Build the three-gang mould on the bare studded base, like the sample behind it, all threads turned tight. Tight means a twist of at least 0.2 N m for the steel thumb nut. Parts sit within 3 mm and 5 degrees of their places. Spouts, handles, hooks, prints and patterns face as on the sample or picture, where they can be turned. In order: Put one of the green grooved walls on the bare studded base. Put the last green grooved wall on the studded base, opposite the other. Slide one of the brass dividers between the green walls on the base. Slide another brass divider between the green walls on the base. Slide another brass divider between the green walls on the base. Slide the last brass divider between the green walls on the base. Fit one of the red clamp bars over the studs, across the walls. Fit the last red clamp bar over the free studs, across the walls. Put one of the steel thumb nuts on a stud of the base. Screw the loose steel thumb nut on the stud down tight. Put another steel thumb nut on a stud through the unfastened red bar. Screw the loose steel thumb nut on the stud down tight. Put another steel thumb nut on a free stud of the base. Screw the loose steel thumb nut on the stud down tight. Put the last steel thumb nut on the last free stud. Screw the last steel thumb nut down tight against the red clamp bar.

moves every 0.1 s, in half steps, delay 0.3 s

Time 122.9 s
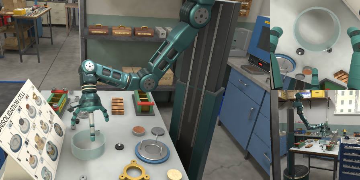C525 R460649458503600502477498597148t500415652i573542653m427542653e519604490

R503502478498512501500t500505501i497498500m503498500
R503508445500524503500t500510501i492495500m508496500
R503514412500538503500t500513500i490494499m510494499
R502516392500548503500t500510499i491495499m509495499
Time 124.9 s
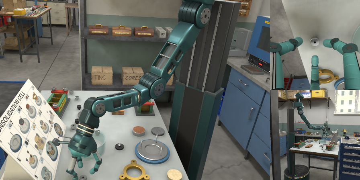C525 R461665411500600500550500586049t500461652i525515652m474515652e522601467

Rt500504500
Rt500512497i488493495m512493496
Rt500501500i501501500m500500501
Rt500501500i499499500m502499500
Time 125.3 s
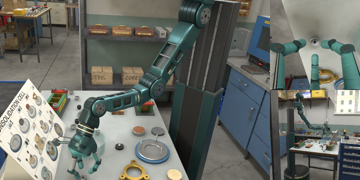C525 R461665411500600500550500586038t500468652i521512652m478513652e522601467

Rt500497502i507504503m494504502
hold
hold
R499500498
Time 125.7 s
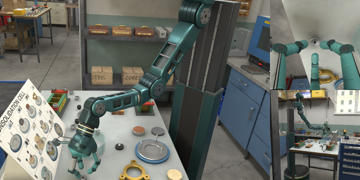C525 R461665411500600500550500586031t500473652i519511651m481511652e522601467

hold
hold
hold
R498520501
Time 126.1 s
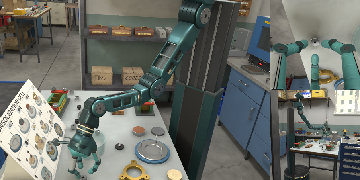C525 R461665411500600500550500586036t500473653i523513653m477513652e522601467

R498540501503502500500
R498542501
R499532498
R499518498
hold
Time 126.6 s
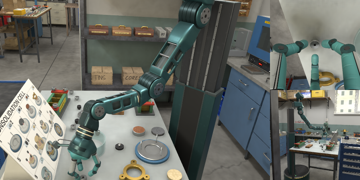C525 R461669411500600500551500586036t500473653i523513653m477513652e521601466

hold
Rt500503500i497498500m502499500
Rt500505500i495497500m504498500
Rt500506500
Rt500505500i495497500m504498500
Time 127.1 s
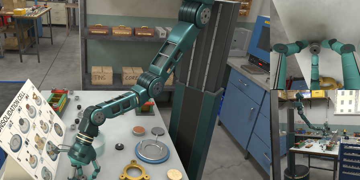C525 R460673411500600501551499586036t500473653i523513653m477513652e520599465

Rt500505500i495497500m504498500
Rt500505500i495497500m504498500
Rt500502499i497498498m502499499
Rt500506497i492495495m507496496
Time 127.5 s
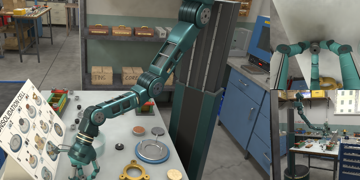C525 R461673411500600501551499586026t500479653i518510653m481511652e520600465

Rt500510495i487493492m512493493
Rt500511495i486492492m514492493
hold
hold
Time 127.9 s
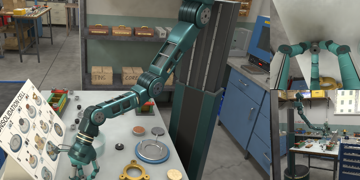C525 R461673411500600501551499586023t500481653i516509653m482511652e520600465

R500478500
R500456500
R500436500
R500426500
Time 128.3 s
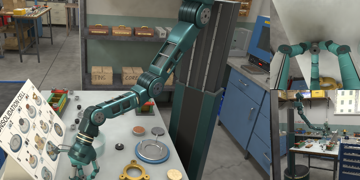C525 R461674411500600501551499586021t500482652i516509652m483510652e520600465

R500426500
R501438502
R500452500
R500464500
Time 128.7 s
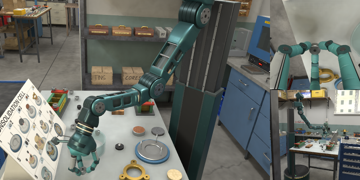C525 R460661411500600500551500586021t500482652i516509652m483510652e522601467

R500478500
hold
hold
hold
